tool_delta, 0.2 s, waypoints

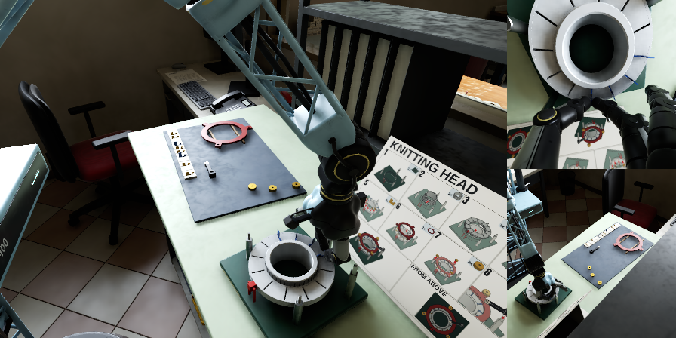R 163 540 473, 7 99 14, -29 -11 95, 0, tips 0 -12 175, 30 100 174, 0 10 178, -30 94 177. Base. Camera 632, 0 57 82, 100 0 0

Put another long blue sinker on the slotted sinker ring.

R500500500500500500501t500499499i500500500m500501499r500500500 B500500500
